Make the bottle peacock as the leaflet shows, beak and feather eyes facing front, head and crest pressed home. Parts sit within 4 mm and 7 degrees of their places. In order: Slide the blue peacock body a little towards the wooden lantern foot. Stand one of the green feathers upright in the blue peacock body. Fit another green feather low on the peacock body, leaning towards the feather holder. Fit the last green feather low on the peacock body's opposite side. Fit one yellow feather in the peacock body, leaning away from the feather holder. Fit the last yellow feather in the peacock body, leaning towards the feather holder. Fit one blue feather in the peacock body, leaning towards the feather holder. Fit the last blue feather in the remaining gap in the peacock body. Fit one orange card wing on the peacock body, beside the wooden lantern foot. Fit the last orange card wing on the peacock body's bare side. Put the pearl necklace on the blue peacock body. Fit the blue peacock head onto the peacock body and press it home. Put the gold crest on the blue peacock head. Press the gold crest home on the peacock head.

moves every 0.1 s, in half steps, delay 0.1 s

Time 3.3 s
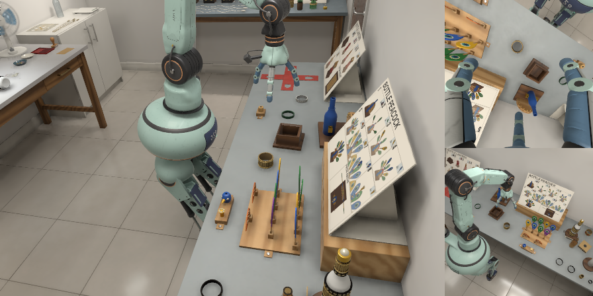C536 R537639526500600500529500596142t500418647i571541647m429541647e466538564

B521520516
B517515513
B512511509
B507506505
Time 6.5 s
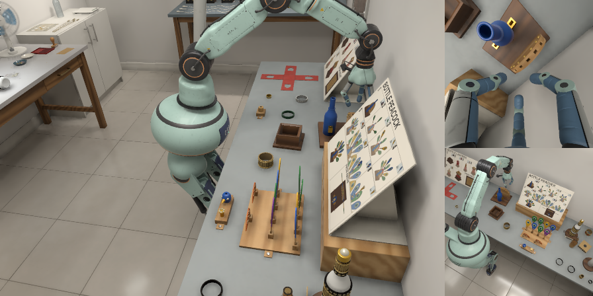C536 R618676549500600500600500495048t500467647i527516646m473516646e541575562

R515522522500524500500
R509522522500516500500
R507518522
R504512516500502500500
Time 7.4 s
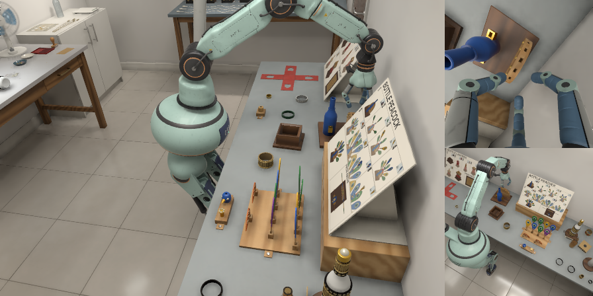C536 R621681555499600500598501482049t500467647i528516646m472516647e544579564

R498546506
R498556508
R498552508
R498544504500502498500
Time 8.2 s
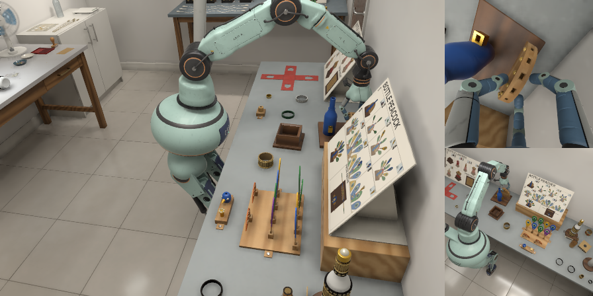C536 R620696556500600500598500481039t500472646i523514646m477513646e548585565

Rt500499501i501501501m499501501
Rt500498501
Rt500498501i499500502m501499502
Ri497498501m503498501
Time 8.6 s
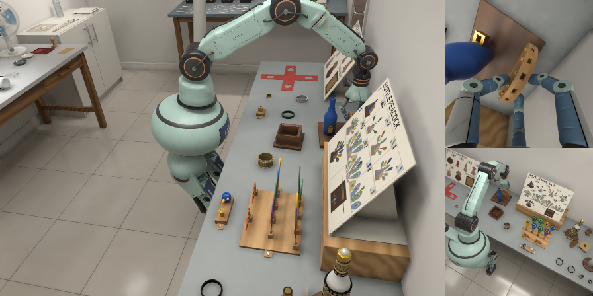C536 R620696556500600500598500481039t500472647i523514647m477513647e548585565

Ri496497500m504498500
Ri495497500m505497500
Ri495497500m505497500
Ri495497500m505497500
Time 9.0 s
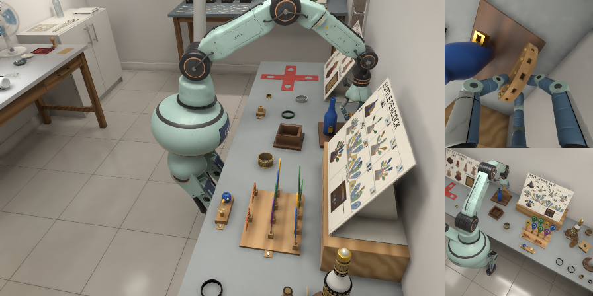C536 R620696556500600500598500481030t500472647i518510647m483510647e548585565

Ri495497500m505497500
Ri495497500m505497500
Ri499500500m505497500
R498500502i500500499m506496499
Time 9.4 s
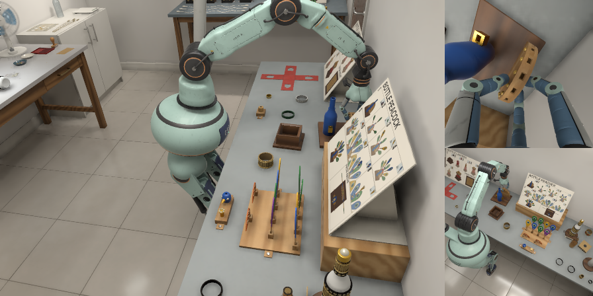C536 R620696556500600500598500481024t500472647i514508647m487508648e548585565

Ri501500499m506496499
Rm507495499
Rt500503499i496497498m505495497
Rt500510497i487492494m513491491
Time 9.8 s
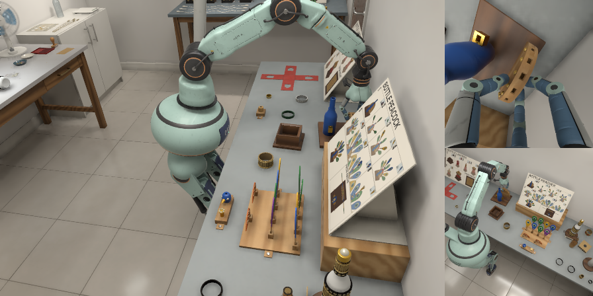C536 R620696556500600500598500481022t500473647i514509647m490508649e548585565

Rt500517493i479487487m521486483
Rt500521490i477485483m524483479
Ri482486485m520484483
Rt500521491i482486486m520483484
Rt500521490m519483484
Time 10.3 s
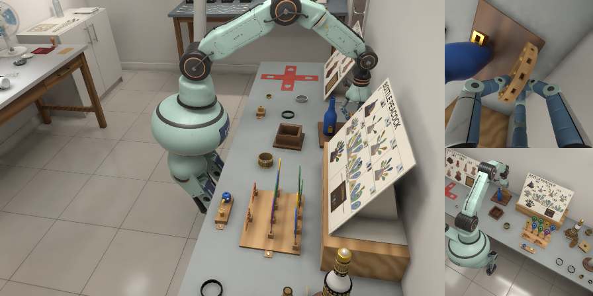C536 R620696556500600500598500481012t500476646i507506644m496506645e548585565

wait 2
R494498504
R486498508500502500500
R476498513i482485486m518482484
R467498519500504500500
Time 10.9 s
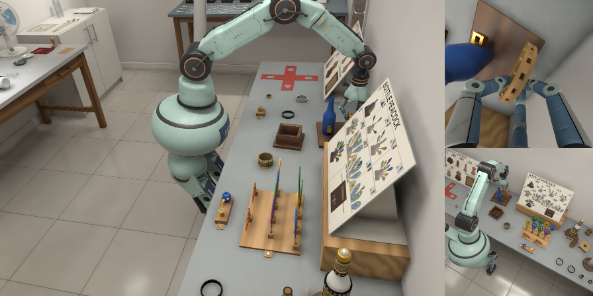C536 R618696557500600500598500480012t500477645i507507644m496507645e547584565

R463498523
R465498521500504500500i482484485m516480484
R472498515
R480498511
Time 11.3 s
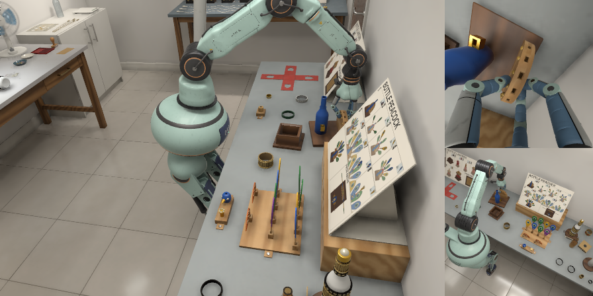C536 R612696561500600500598500478011t500476646i508506644m497507645e544579567

hold
Rm514480485
R498498502
R498498502500502500500
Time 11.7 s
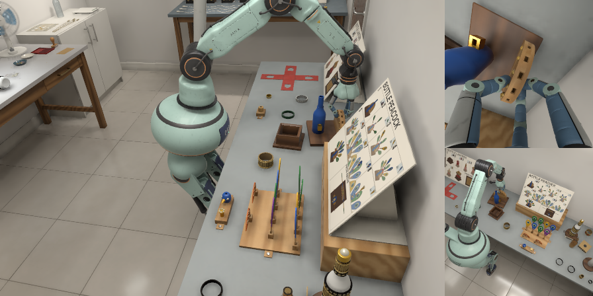C536 R610696562500600500598500478011t500476646i508506644m497506645e543577567

hold
Ri482485486m513479486
Rt500516493i486489490m513487490
Rt500506498i495496497m504494497
Rt500499500i501500500m499500500
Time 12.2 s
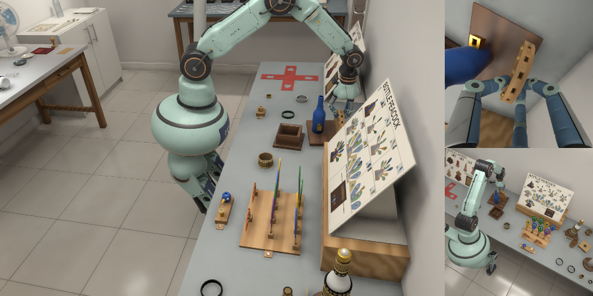C536 R610696563500600500597500478012t500476646i508506645m497507645e543577568

Rt500497500i503501500m497501500
Rt500496500i504502500m496502500
Rt500487500i517509501m477510500
Rt500489500i518509501m472511499
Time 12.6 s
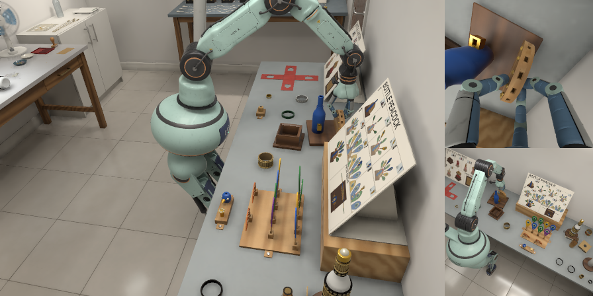C536 R610696563500600500597500477020t500471646i512508645m493509646e543577568

Rt500496500i513507501m479507500
Rt500504501m493502501
Rt500505500
Rm502499501
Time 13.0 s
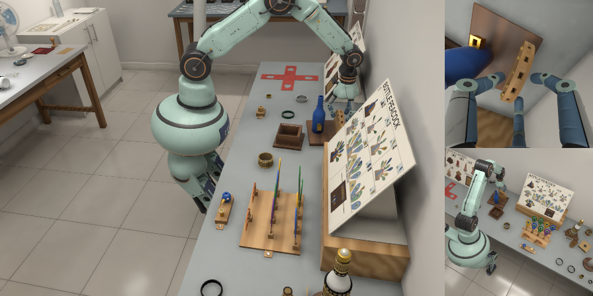C536 R610696563500600500597500477051t500466647i527516646m471517646e543577568

hold
R500498500
R502486500
R502470500
R502458498
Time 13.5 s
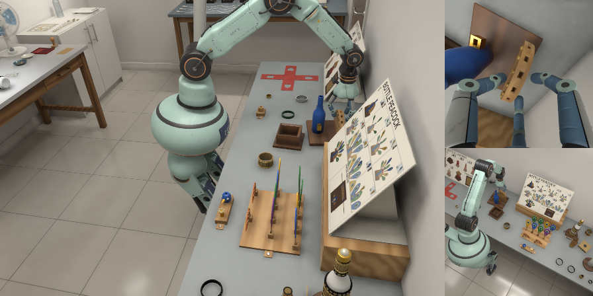C536 R610694563500600500597500477048t500468646i527516646m472516647e542575568

R502454492
R499452478498500502500
R491452464496500502500t500504501i497498501m504497500
R476454441492500502500
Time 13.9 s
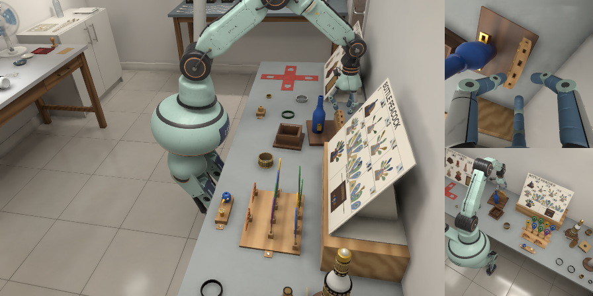C536 R610685561500600499597500477048t500468646i527516646m472516647e539572567

R460460423488500504500t500504500i496497500m504497500
R449468414488502504500t500505500i495497500m505498500
R443474410490502504500t500507498i493496497m507496497
R439478408490500504500t500503500i498499500m502499500
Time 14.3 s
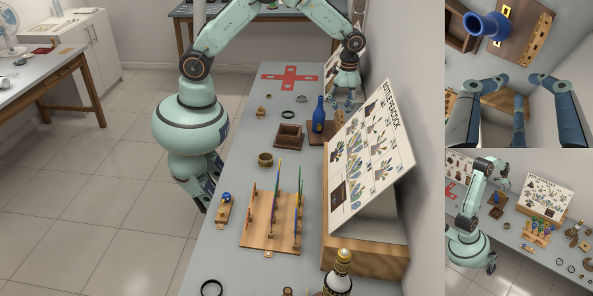C536 R602676545498600492597500477038t500473647i523513647m477513647e532565563

R439482410490500502500t500507497i491495496m509495496
R437484408490500502500t500499501i501501501m498501501
R439484410492500504500i502501501m498501501
R439486410492500504500
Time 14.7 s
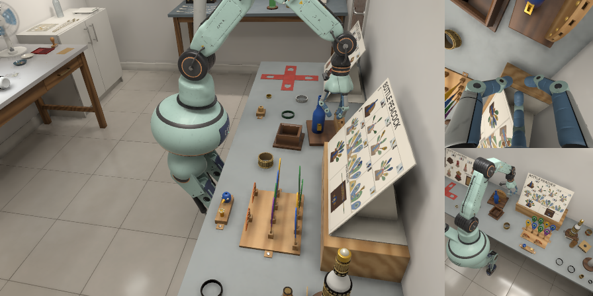C536 R589672525497599486597500477024t500479645i517510645m483510644e524559557

R437486406492500504500
R441486408492502502500
R441486410492502502500
R441486408492500502500
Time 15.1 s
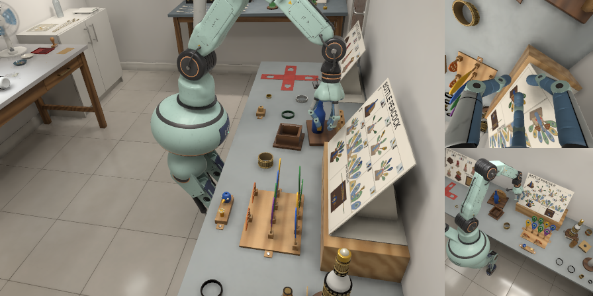C536 R574669502495598480597500476032t500476647i520512646m480512646e515555550

R441488408492500504500
R439488406492500504500
R441488406492500502500
R447488418
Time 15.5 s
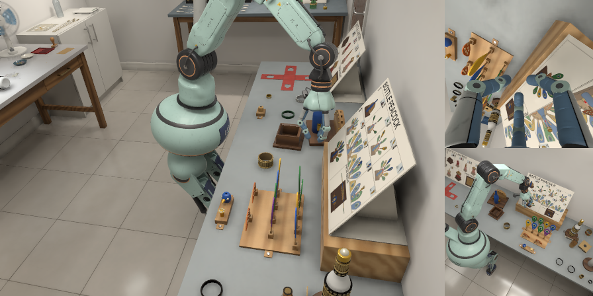C536 R560666482494597475597500476032t500476647i520512646m480512646e510554544

R452490428
R466494447
R479496465
R489498484
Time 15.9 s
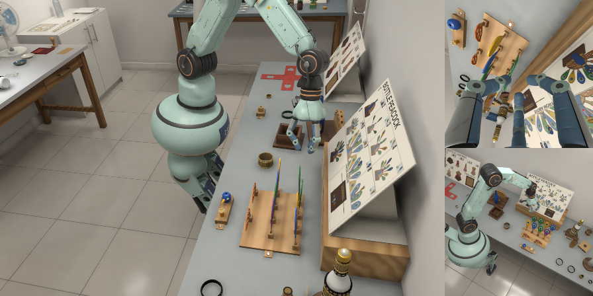C536 R551664468494596474597500476032t500476647i520512646m480512646e508555539

R496498496
hold
hold
R498514498
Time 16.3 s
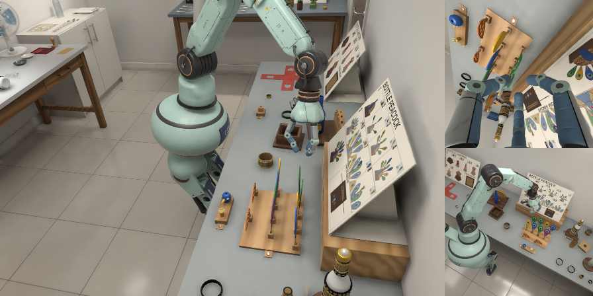C536 R550664467494596474597500476032t500476647i520512646m480512646e508555539

R496530496
R496550494
R496562492
R496566488500502500500
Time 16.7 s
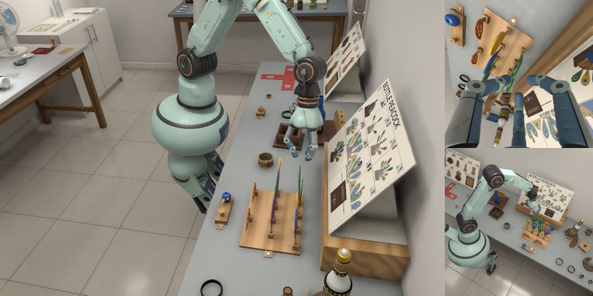C536 R550672466493596474597500476032t500476647i520512646m480512646e511558535

R496564486
R498550488
R498534490
R498518496
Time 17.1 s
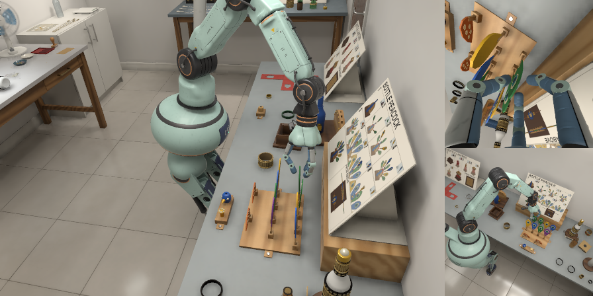C536 R549683464493596474597500475032t500476647i520512646m480512646e514563530

hold
R500500500
hold
hold
hold
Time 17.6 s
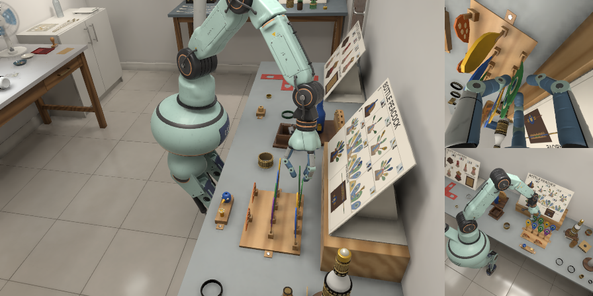C536 R549685463493596474597500475032t500476647i520512646m480512646e514564529

Rt500503499i498499499m502499499
R502502498t500509497i491495496m509495496
Rt500505500i497498501m503498501
Rt500503501i499499502m501499502
Rt500502501i500500502m500500502
Rt500504500i496498500m504498500
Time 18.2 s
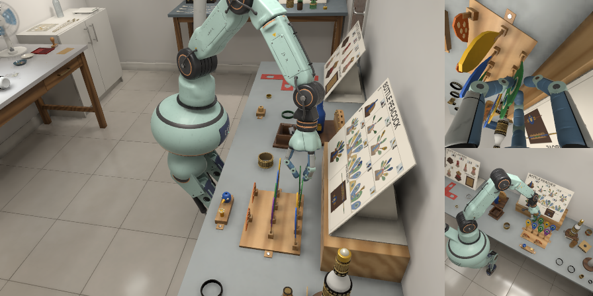C536 R549685463493596474597500475022t500482646i517510646m483509646e515565529

Rt500505500i495497500
Rt500504500m504498500
Rt500504500i496497500m504498500
Rt500504500i495497500m504498500
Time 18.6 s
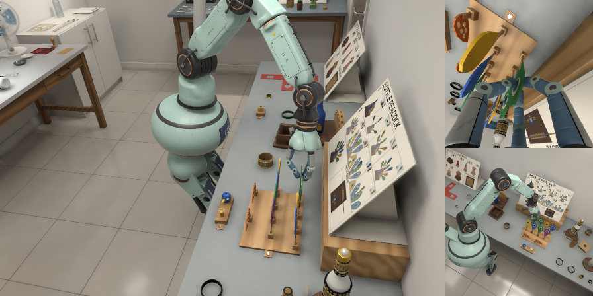C536 R549685463493596474597500475013t500487646i513507647m487508646e515565529

Rt500504500i495497500m504497500
Rt500499500i499500500m504497500
Ri500500499m505497500
Rm505496499
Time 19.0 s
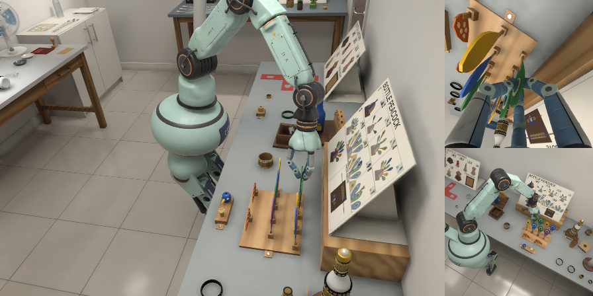C536 R549685463493596474597500475006t500488647i509506647m491506647e515565529

Rt500506497i493495496m505496496
Rt500515493i483490490m513492490
Rt500522488i475485482m521487483
R500498500t500522487i476485481m522486481
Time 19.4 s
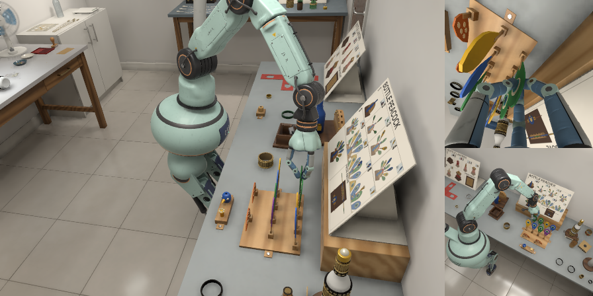C536 R549685463493596474597500475000t500490646i506504645m494504646e515565529

R500486500t500520488m523486481
R500470500
R500452500
R500442502
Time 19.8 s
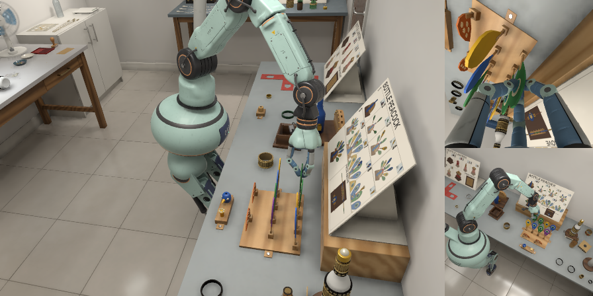C536 R549682463493596474597500475000t500491646i505504645m495504645e514563530

R504440508
R509446520500498500500
R523452543
R532460563500496502500
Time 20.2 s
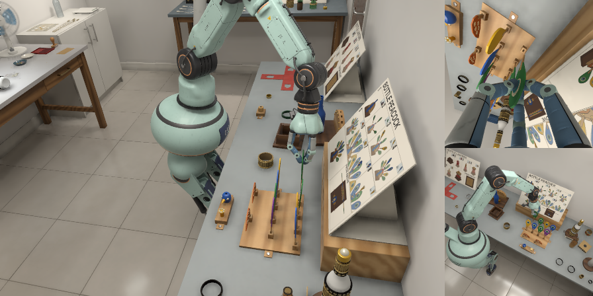C536 R550670465494596473597500476000t500491646i505504645m495504645e510557536

R540468577500496502500
R547472590500496500500
R549478594500496500500
R549482594502496500500
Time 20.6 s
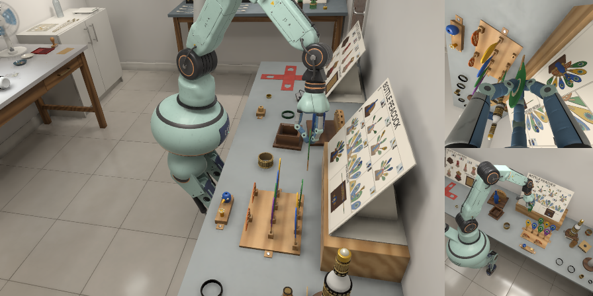C536 R559662481494596473598500479000t500491646i505504645m495504645e509552546

R549484594502496500500
R551486592502496500500
R553488592
R553490594500496500500
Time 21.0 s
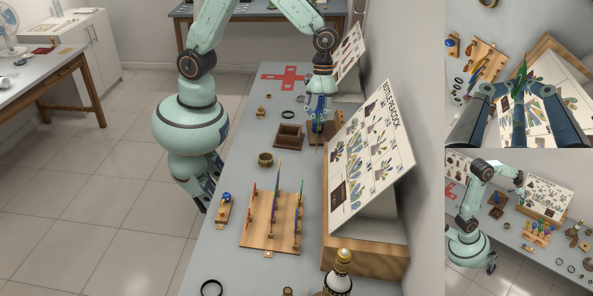C536 R570658501494596473598501482000t500491646i505504645m495504645e510550555

R555492594
R555494592502498500500
R557496592502496500500
R557496590
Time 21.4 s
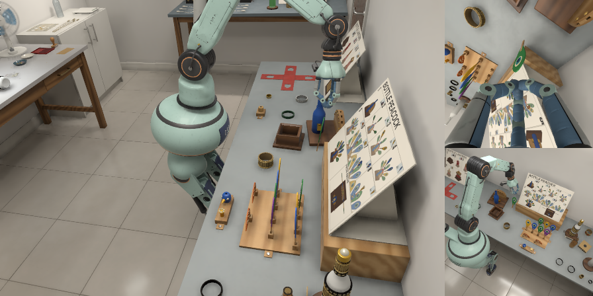C536 R583656524495596472599501484000t500493645i505503645m494502645e515552563

R557498592t500501502i499499502m502500502
R559498592502498500500
R559498590502496500500t500503501
R559498590t500509496i490494494m511494494
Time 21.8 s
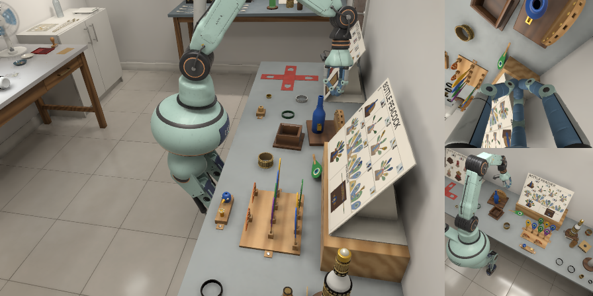C536 R596656544495596472599501486000t500491648i506504648m493503648e523556569

R552500580500498498500t500516491i481489487m520489486
R529500545t500513493i484490490m517491489
Rt500509496i489494494m511494494
Rt500504498i495496497m506497497
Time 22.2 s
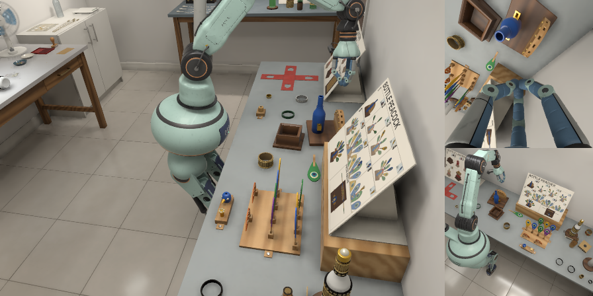C536 R604656557495596472599501487000t500493647i505503647m494503648e527560573

hold
Ri496496497m505497497
Rm506497496
R500500500i495496496
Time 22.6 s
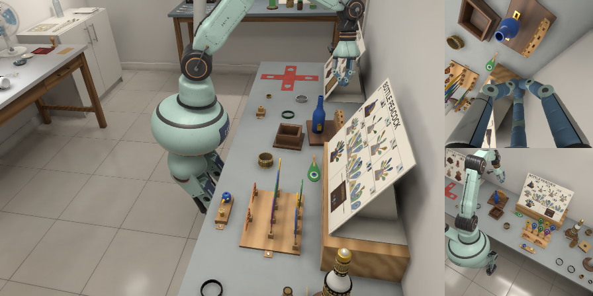C536 R604656557496596472599501487000t500492648i506503648m493503648e527559573

Rt500505497i494496496m506496496
Rt500501499i498498498m503498498
Rt500484505i515508505m486508505
Rt500459507i533519507m467520507
Rt500437502i557533502m443534501
Rt500445495i547527498
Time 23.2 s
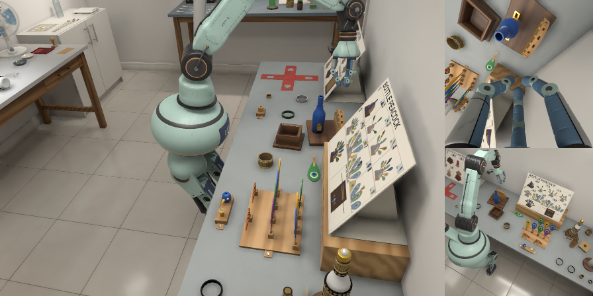C536 R604656557496596473599501487049t500464654i527515654m473515654e527559573

Rt500466492m470517494
Rt500485494i517510493m483510493
Ri509505496m491505496
hold
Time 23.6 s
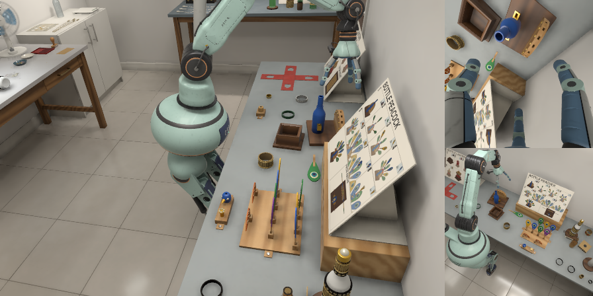C536 R604656557496596473599501487139t500419647i566538650m434538649e527559573

hold
R496506496t500513500i490495499m510495499
R494512494t500514500
R490518490500504500500t500512500i492496499m509495499
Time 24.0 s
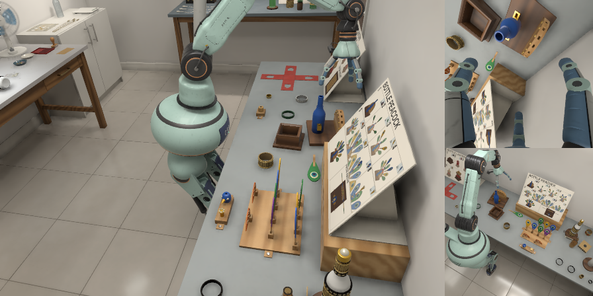C536 R604656556496596473599501487142t500421647i568539648m432539647e527559573

R486522486502508498500t500507500i492495499m509495500
R487522484502510496500t500505500i491494500m510494500
R486522486502514496500t500505500i490494500m510494500
R484524486504518494500t500505500i490494500m510494500
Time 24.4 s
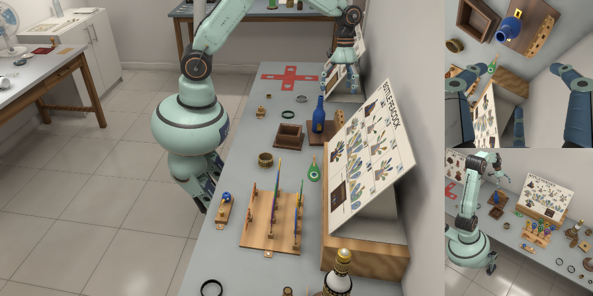C536 R601661553496596474598499481109t500436647i554531647m447531647e527559571

R483528481504520494500t500507500i490495500m510494500
R483530479504522494500t500508500i490494500m510494500
R483532481506522494500t500508499i490494497m510494496
R481534479506522494500t500508500i490494493m510494492
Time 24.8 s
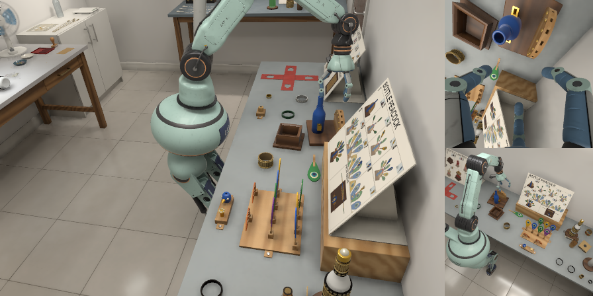C536 R598666550496597477595496468089t500443647i544525647m457525647e526559569

R479534477504524494500t500508500i490494489m512493487
R481534477504524494500t500510498i489494489m511494490
R481534479506522494500t500512493i490494493m510494494
R479534479506522496500t500512490i492496496m503498498
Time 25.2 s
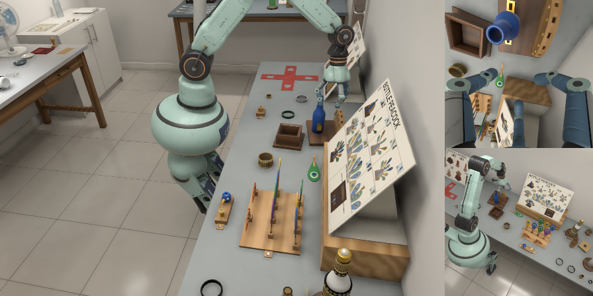C536 R593675545497598482586493450056t500455645i528516635m473515634e527559565

R479534477504522496500t500512489i498499499m504498499
R481534477504524496500t500511492i497499499
R481534479506524494500t500508496
R479534479506522496500t500503501i498499499m502499499
